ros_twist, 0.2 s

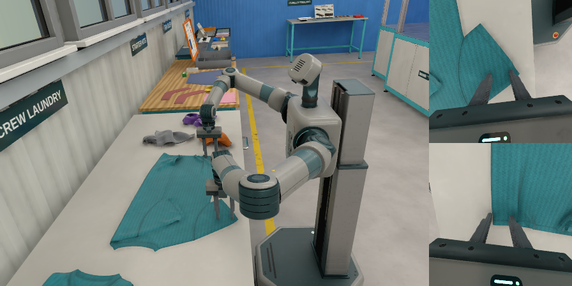R 506 -216 817, 0 0 -100, 100 -7 0, 45. L 419 277 818, 0 0 -100, -100 3 0, 45. Base. Camera 361 1222 1632, 7 -89 -46, -100 -5 -6

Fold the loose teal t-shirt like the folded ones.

right_twist: {linear: {x: 0.000, y: 0.002, z: -0.002}, angular: {x: 0.00, y: 0.00, z: 0.00}}
right_gripper: {position: 0.045}
left_twist: {linear: {x: 0.000, y: -0.002, z: -0.004}, angular: {x: 0.00, y: 0.00, z: 0.00}}
left_gripper: {position: 0.045}
cmd_vel: {linear: {x: 0.000, y: 0.000}, angular: {z: 0.00}}
